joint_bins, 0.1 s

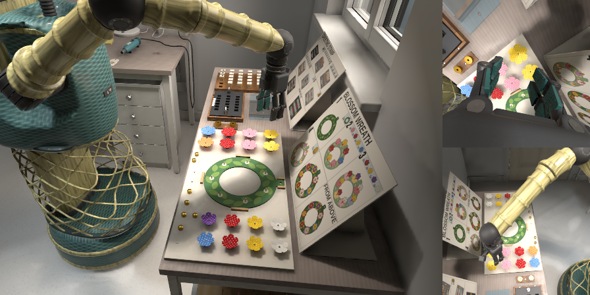R joints 127 13 46 84 -46 -67 2, 819 -4 143, -2 0 -100, 70 -71 -1, 61. Torso joints 444. Camera 856 -939 694, -17 77 -61, 98 22 0

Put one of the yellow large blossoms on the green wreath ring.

123 128 129 126 125 130 117 140 128
